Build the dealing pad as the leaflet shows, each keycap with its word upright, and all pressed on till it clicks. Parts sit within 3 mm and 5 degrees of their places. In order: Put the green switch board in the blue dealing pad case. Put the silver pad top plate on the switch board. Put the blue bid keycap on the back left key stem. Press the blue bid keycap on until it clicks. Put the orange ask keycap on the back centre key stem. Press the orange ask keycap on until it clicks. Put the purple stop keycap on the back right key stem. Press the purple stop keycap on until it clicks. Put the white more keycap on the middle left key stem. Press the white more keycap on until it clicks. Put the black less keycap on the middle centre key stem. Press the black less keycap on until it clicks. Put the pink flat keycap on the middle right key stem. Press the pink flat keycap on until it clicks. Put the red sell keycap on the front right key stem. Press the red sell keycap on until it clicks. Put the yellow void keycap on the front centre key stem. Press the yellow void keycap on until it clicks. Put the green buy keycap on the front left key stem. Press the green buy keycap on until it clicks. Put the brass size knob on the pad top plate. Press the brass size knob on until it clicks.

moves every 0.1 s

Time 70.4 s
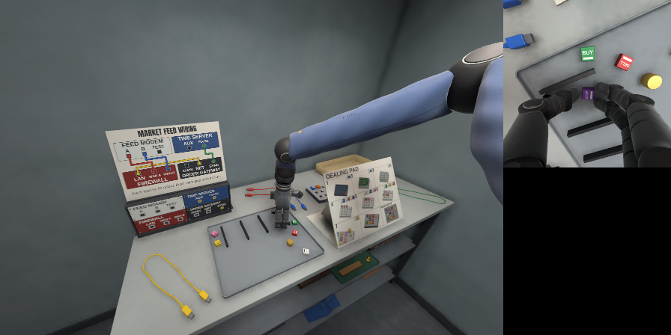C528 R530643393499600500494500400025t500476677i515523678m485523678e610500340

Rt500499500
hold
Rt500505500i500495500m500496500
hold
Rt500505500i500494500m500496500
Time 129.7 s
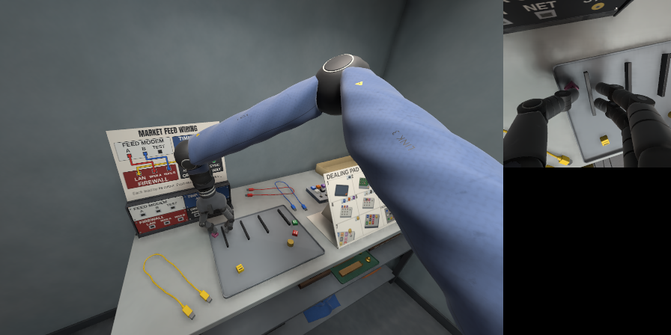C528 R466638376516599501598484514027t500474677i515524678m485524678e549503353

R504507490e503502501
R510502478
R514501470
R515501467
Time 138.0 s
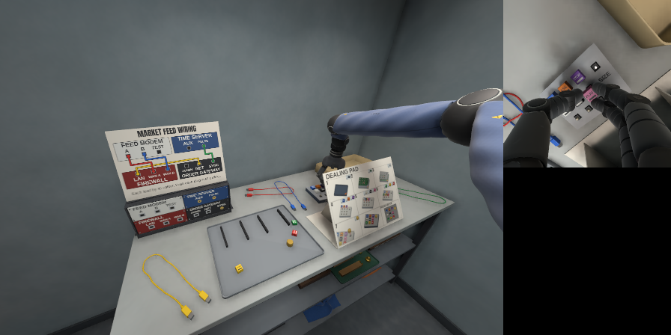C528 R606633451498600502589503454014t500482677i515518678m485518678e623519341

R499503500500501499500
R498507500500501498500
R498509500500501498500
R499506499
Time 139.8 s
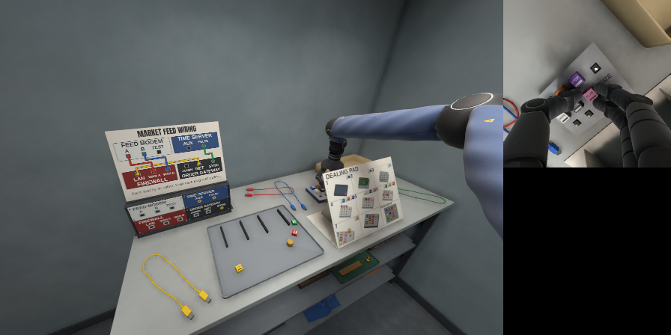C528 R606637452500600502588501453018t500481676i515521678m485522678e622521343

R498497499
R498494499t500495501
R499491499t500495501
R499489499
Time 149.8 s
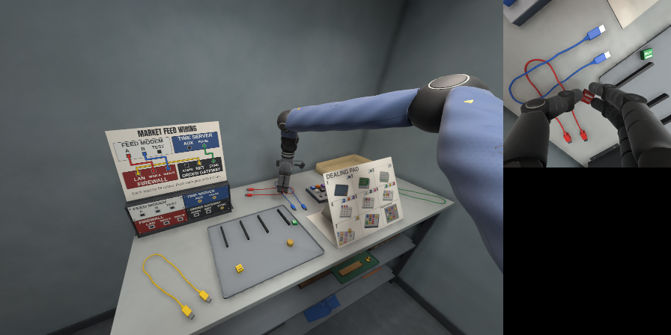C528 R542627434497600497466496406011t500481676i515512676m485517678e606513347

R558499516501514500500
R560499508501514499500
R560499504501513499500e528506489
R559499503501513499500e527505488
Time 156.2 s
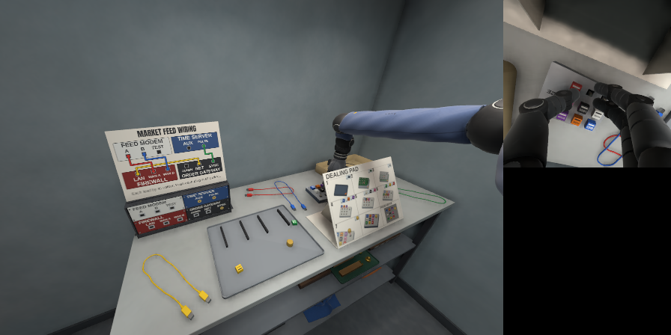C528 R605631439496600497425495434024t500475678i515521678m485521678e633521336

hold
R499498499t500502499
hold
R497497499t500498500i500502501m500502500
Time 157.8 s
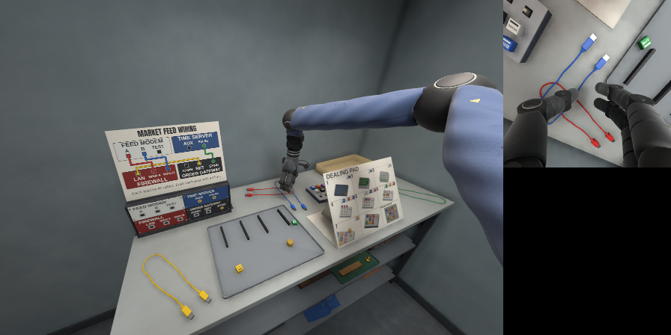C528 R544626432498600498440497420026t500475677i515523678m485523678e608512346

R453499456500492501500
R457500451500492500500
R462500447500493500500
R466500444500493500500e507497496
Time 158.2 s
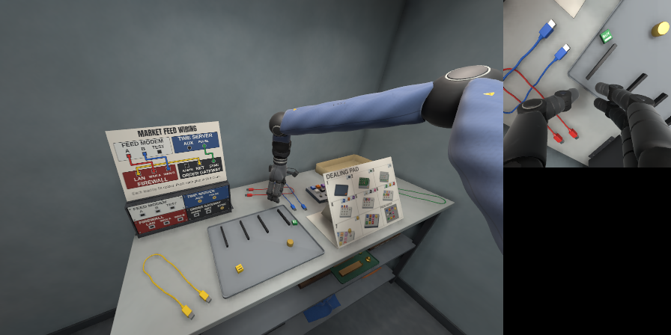C528 R527626412499600499449498414026t500475677i515523678m485523678e609509345

R468500443499493501500e505496496
R468499443499493501500
R468499444499493500500
R468500444500493500500
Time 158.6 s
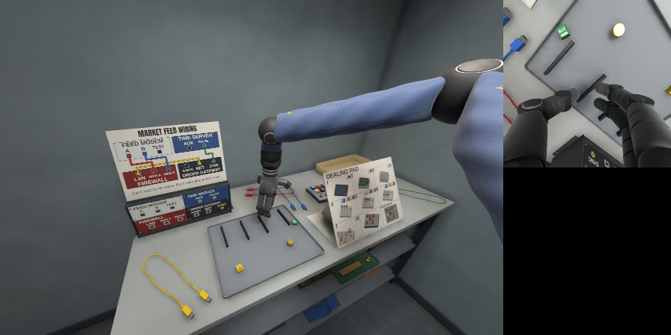C528 R514626389499600499458499409026t500475677i515523678m485523678e609506344

R468500443500493500500e493497502
R468500443499493500500e489496503
R468499443499493500500e485497505
R467500443499493500500e483498506
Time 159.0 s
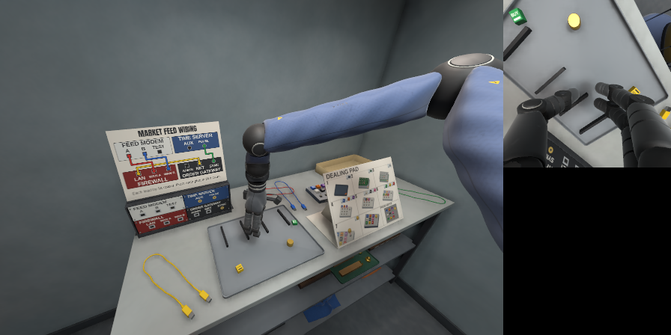C528 R503626368499600500466499406026t500475677i515523678m485523678e604504345

R468501444499493500500e479498507
R469503445499493500500e476499508
R474511453500494500500e476506511
R479521464500496501500e480515513
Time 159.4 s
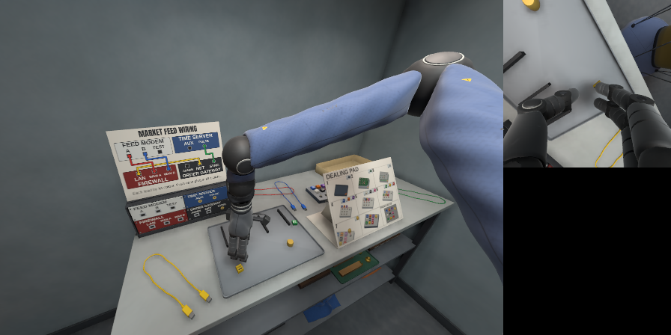C528 R490630345499600501476501403026t500475677i515523678m485523678e593503348

R488525479499498501500e488520512
R495522492499499500500e495517509
R499512498
hold
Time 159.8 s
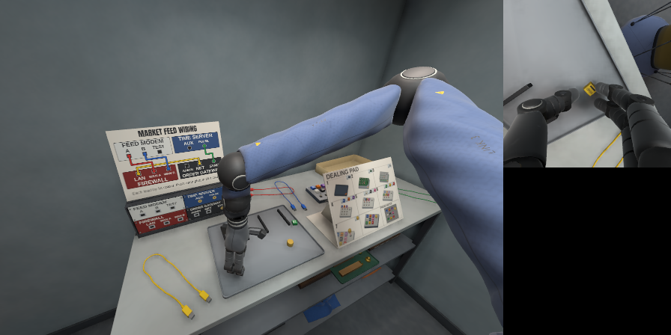C528 R488637341499600500477499403026t500475677i515523678m485523678e588509352

hold
R501504499500498500500
R503511499500497501500
R502514499
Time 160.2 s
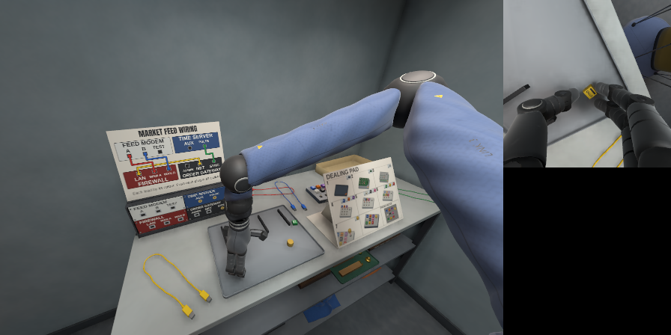C528 R489640341498600500479499402026t500475677i515523678m485523678e589511353

R501512499500499500500
R499507498
hold
hold
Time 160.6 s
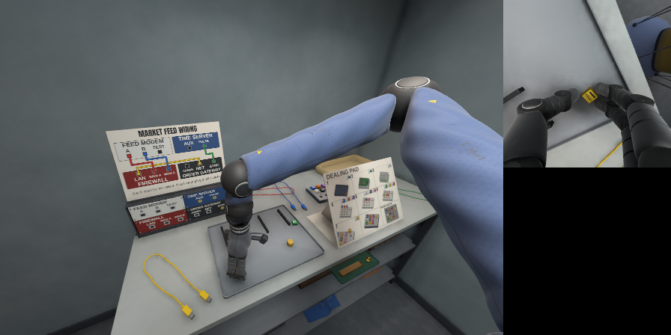C528 R489643340498600499480499402026t500475677i515523678m485523678e589514353

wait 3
R499500500
hold
hold
Rt500504500i500496500m500496500
Rt500505500i500495500m500495500
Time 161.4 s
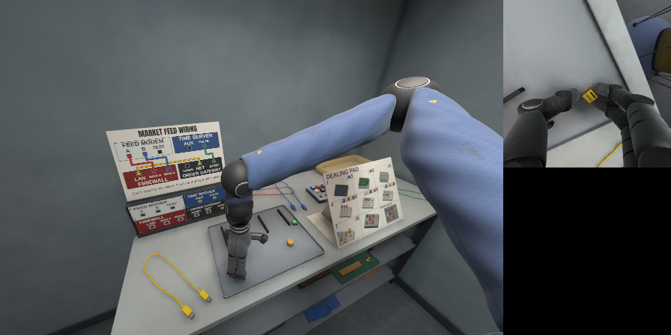C528 R489643341498600499480499402025t500475677i515523678m485523678e589514354

Ri500495500m500495500
Rt500505500i500495500m500495500
Rt500501500i500499500m500499500
Rt500503499i500498499m500497499
Rt500504498i500498499
Rt500506498i500497499m500495498
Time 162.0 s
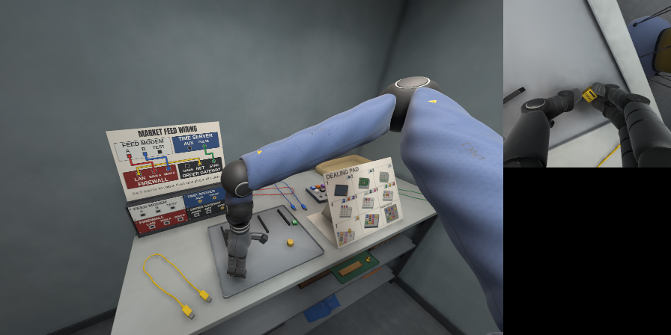C528 R489643341498600500480499402015t500480676i515517678m485519678e589514354

hold
hold
R500485500
R502470504e511481490
R510461516500501500500e521474484
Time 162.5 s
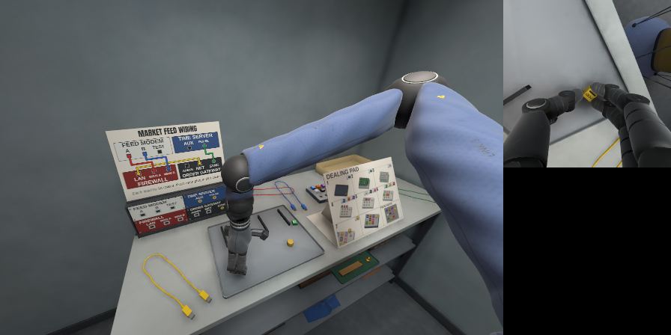C528 R490637341498600500480499402013t500482676i515516677m485518678e591510351

R519462530500502500500e529477481
R527474544500503500500e533489484
R531488551e531500489
R532498554500503499500e526506493
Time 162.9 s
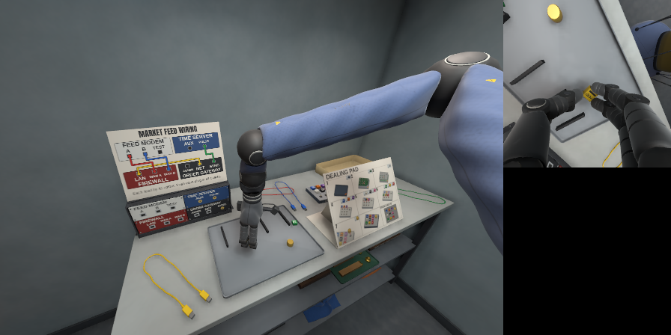C528 R500627358498600500477499403013t500482676i515516677m485518678e603504345

R532500554500503499500e522504493
R533499553501503499500
R534498552501503500500
R537499551501503500500
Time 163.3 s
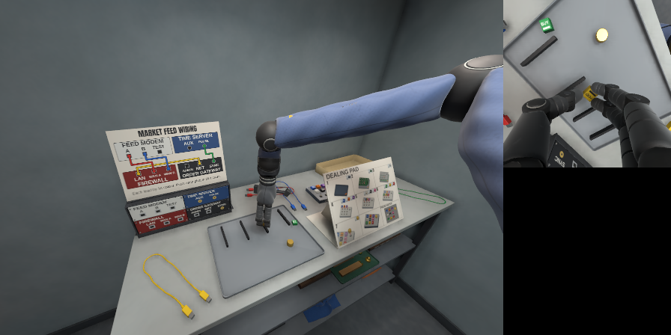C528 R514626381498600499473499404013t500482676i515516677m485518678e612506342

R539499550501503499500e514504495
R542499547501503499500e512502495
R543498545502503499500e513503495
R546499542502503499500e515506495
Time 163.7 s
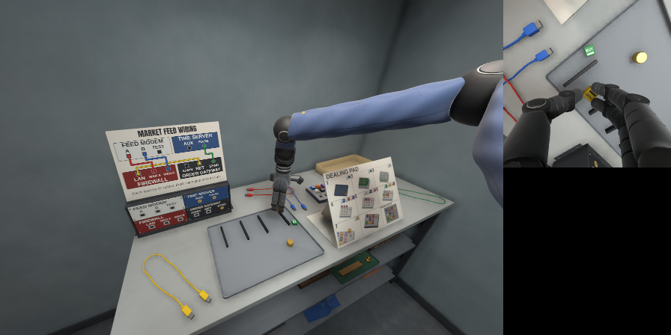C528 R531626401498600499469499405013t500482676i515516677m485518678e618507340

R549499540501503499500e513506496
R551499537501503499500t500503499i500497499e513506495
R552499534501503499500e513505495
R554499530501503499500e513506495
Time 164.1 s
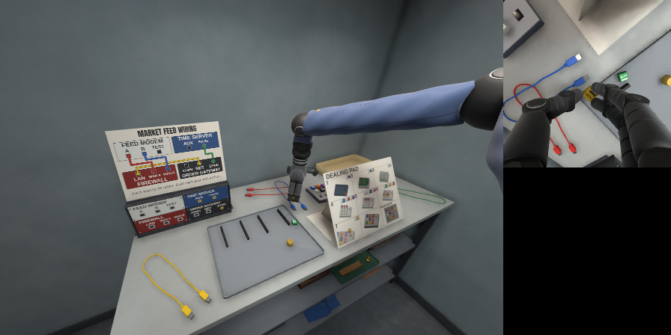C528 R550626416498600500465499406013t500482676i515516677m485518678e623508337

R556498529501503499500e513506495
R557498527501503499500e512507495
R558498526501503499500t500502499i500498499m500497499e510506496
R557498525501503499500t500503499
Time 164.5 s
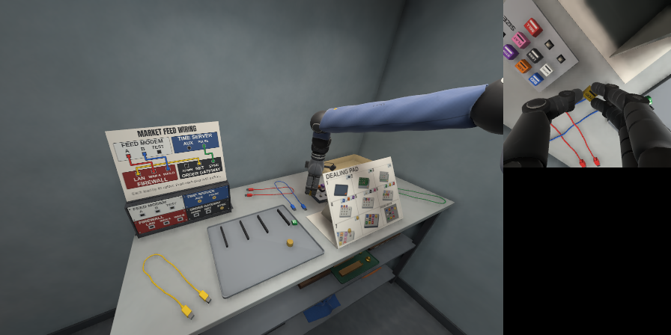C528 R577626430498600500461499408013t500481676i515516677m485518678e628510335

R555499524501503499500
R552502522
R545506519501502499500
R528511512
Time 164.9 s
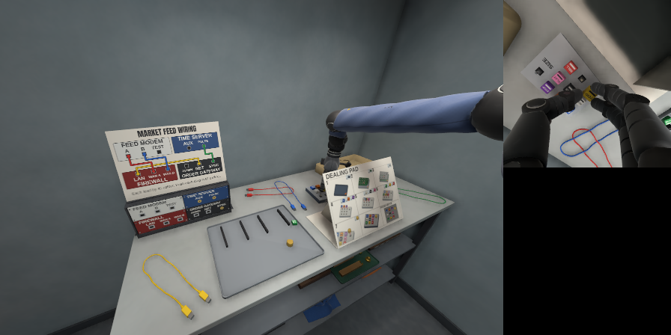C528 R599628439498600500458499409013t500481676i515516677m485518678e630514335

R511515505
R501511500
Rt500502500i500499500m500498500
hold
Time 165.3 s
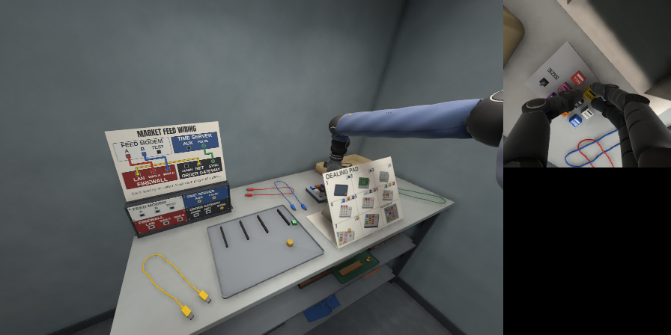C528 R603633441499600501457500410013t500481676i515516677m485518678e631517336

hold
Rt500502499
hold
hold
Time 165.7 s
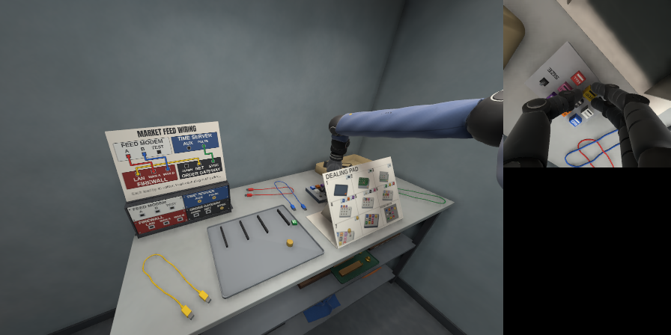C528 R602633441499600501457501410014t500481677i515516677m485518678e631517336

hold
hold
R498497499
hold
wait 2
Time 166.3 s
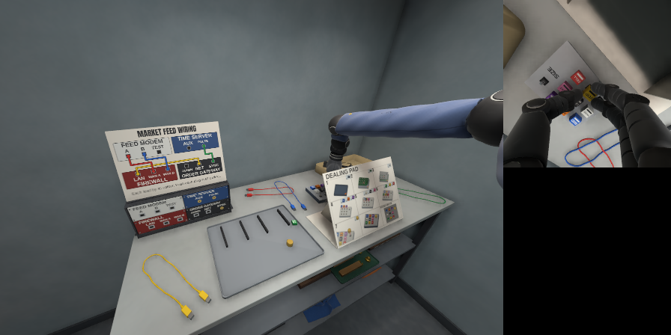C528 R602632441499600501457501409014t500481676i515516677m485518678e631517336

R498503499500506499500e495504505
R497507499500510499500
R497509499500508499500
R499509499
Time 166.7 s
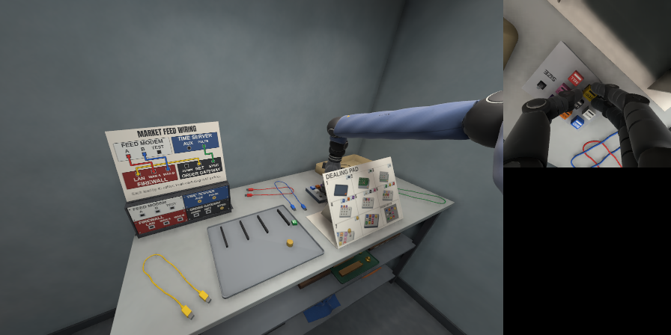C528 R602635441500600501449501414014t500481676i515516677m485518678e630518337

hold
R499501499t500503499i500498499m500497499
Rt500504499i500497499
Rm500497499
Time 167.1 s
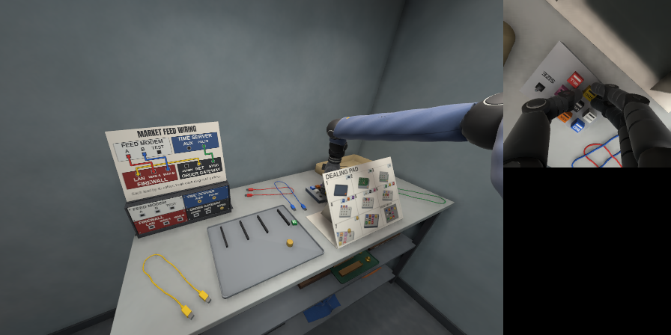C528 R602636441500600501449501414013t500481676i515516677m485517678e630519337

Rt500503499i500498499m500498499
Rt500501500i500499500m500499500
Rt500499500i500501500m500501500
Rt500497500i500502500m500502500
Rt500496500i500504500m500503500
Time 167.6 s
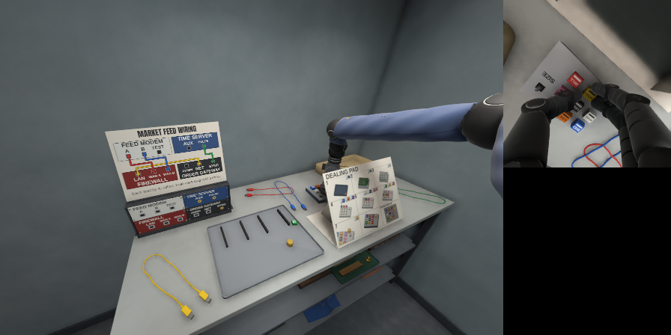C528 R602637441500600501449501414015t500480676i515517677m485518678e630519337

Rt500497500i500503500m500503500
hold
Ri500501500
Rt500497501
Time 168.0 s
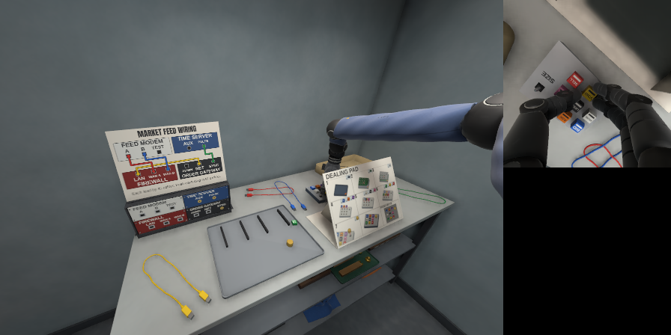C528 R602637441500600501449501414018t500479676i515519677m485521678e630519337

R499496499
R499493499
R499490499t500497501
R499488499t500499500
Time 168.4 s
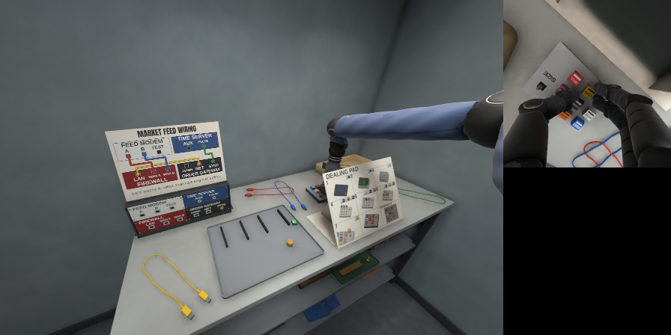C528 R602634441500600501449501414022t500476677i515519677m485521678e630518337

R499488499i500501501m500501500
R499490499t500501500i500502501
R499493500
hold
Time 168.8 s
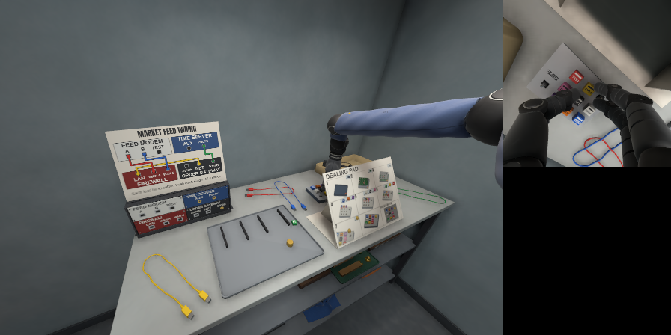C528 R602632441500600501449501414022t500477677i515521678m485521678e630516336

R499498499
hold
hold
hold
R495497493498500501500
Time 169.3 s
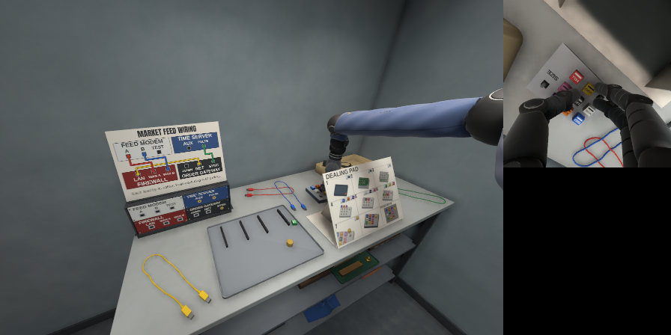C528 R602631441500600501449501414022t500477677i515521678m485522678e630516336

R492497488497500502500
R490497485497500502500
R491499485497500502500
R494503491
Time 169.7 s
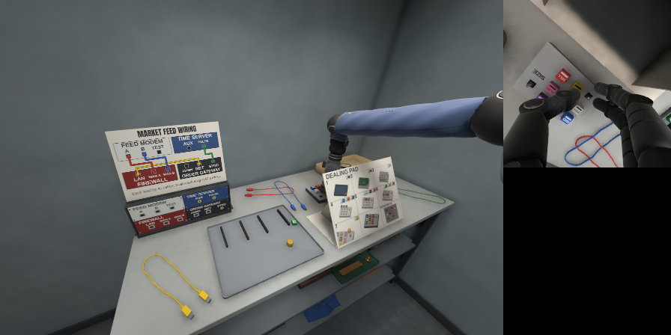C528 R598631435497600497449496414022t500477677i515521678m485522678e632516335

R498507496
R499505499500503500500
R498501500500505500500
R498499500500507500500
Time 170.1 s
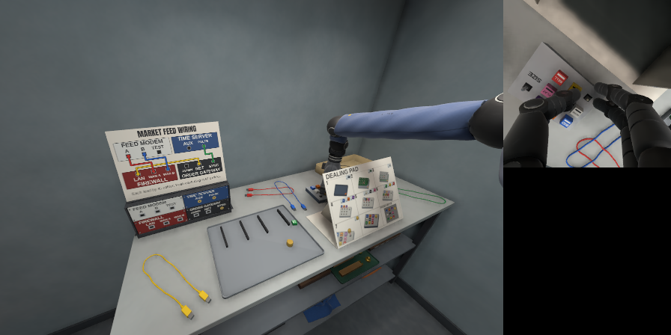C528 R598633435497600496445495417022t500477677i515521678m485522678e632518335

R498499500500507500500
hold
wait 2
R499501499t500499500
R499503499
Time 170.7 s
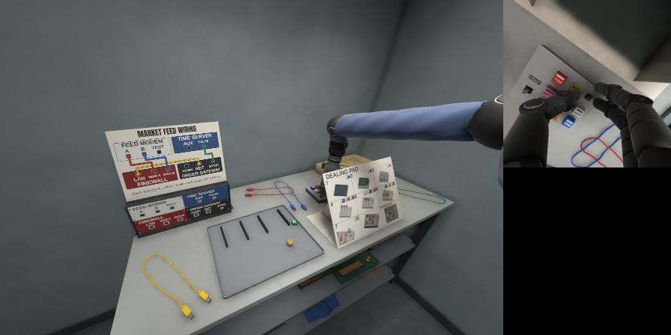C528 R598633435497600497440495420021t500477676i515521678m485522678e632519335

R499506499
R499507499
R499507499
R499506499t500497502
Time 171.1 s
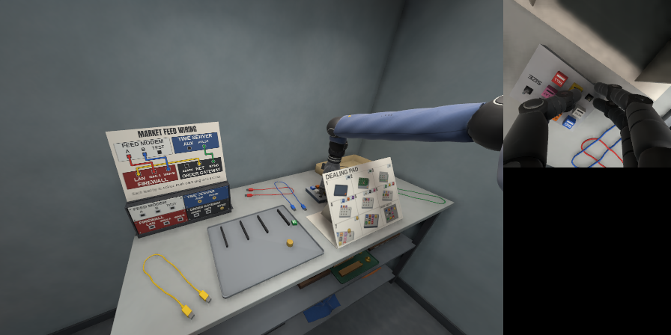C528 R598634436497600497440496420020t500479675i515521678m485522678e633519336

R498501498t500496502
R498495497
R498491497t500496502e496496501
R498487498
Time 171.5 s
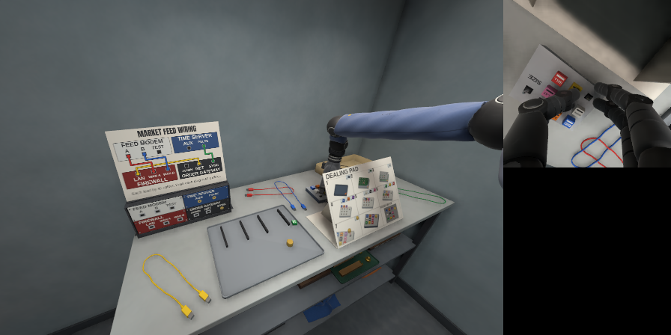C528 R598633435497600497440496420023t500476677i515521678m485522678e632518335

R498488498t500501500
hold
hold
hold
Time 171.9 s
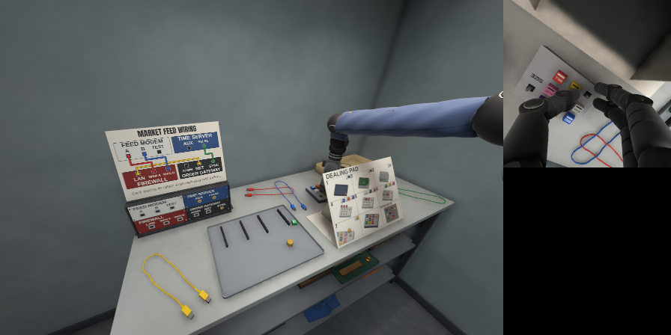C528 R598630435497600497440495420023t500476677i515521678m485522678e632516335

hold
R492488499500504500500t500498499i500503500m500502500
R482479500500509500500
R463482500500519499500i500502500
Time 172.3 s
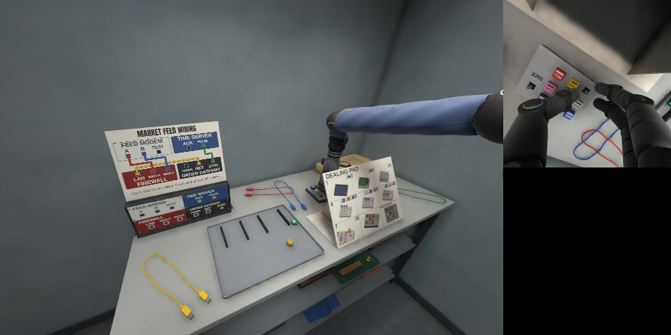C528 R594626435496600497436495424025t500475676i515523678m485523678e631515335

R446494500500528499500
R437500501500532499500e478511518
R437500501501533499500e472500517
R437500498501534499500e471498516
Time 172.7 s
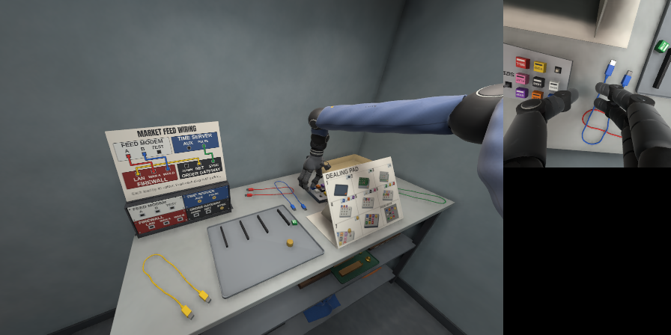C528 R571625436497600499409497458027t500474676i515524678m485523678e623516340

R439499495501535500500e475506516
R443499491500535500500e477504513
R449500485500535500500e479499510
R456499474500535500500e492501504
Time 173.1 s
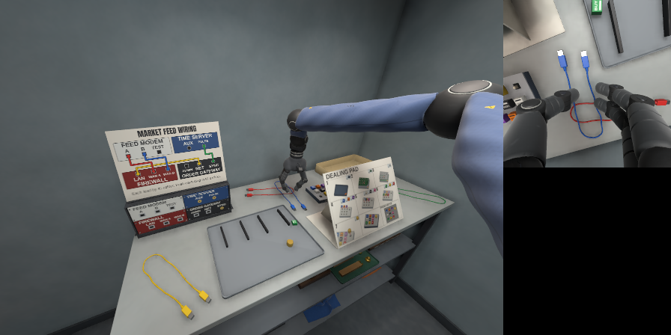C528 R548626432498600500400498507027t500474676i515524678m485523678e613515345

R467499463500535500500e505504499
R487499452500530500500e516487487
R505499444499524500500e525475477
R516500440499519500500e535483474
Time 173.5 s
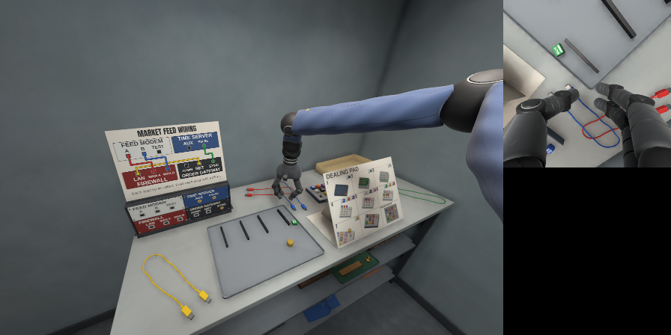C528 R541626414499600501412499548027t500474676i515524678m485524678e619509340

R520503441499516500500e541498475
R518512452499512501500e536510482
R514521464498509501500e527516489
R508524480498505500500
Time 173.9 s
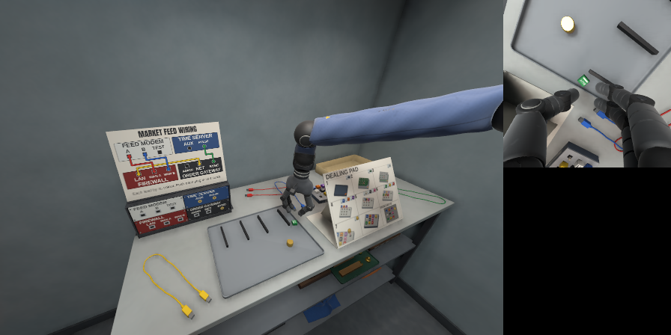C528 R547630396499600502422498563027t500474676i515523678m485524678e633510332

R502521491
R499511498
R499503499500500500500
hold
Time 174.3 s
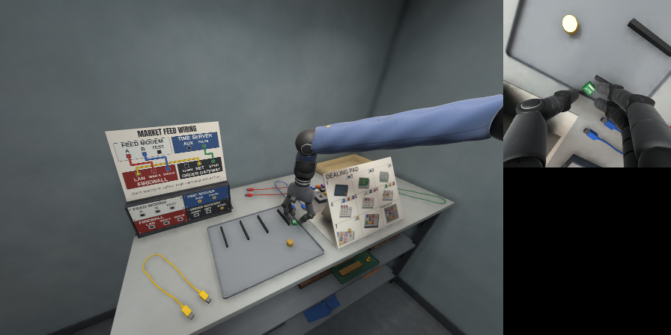C528 R549637392499600500424499565027t500474676i515523678m485524678e634514333

hold
hold
hold
hold
R492499505504500505500
